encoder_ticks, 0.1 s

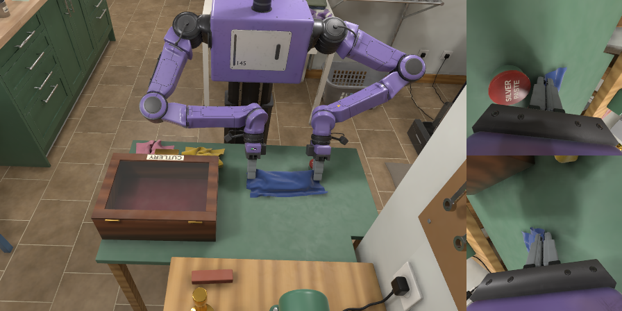R joints 52 26 88 118 -124 -111 38, 404 -14 25, 52 0 -85, -85 0 -52, 7. L joints 59 71 82 136 -137 -76 14, 405 224 25, 52 0 -85, 85 0 52, 6. Torso joints 834. Base. Camera 1150 -117 931, -68 3 -73, 0 100 4
2641,2349,3054,3392,637,783,2482,7,2715,2861,2979,3590,490,1182,2211,6,834,0,0,2048

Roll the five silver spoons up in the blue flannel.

2617,2347,3034,3408,577,757,2515,4,2685,2874,2962,3611,390,1187,2259,6,834,0,0,2048
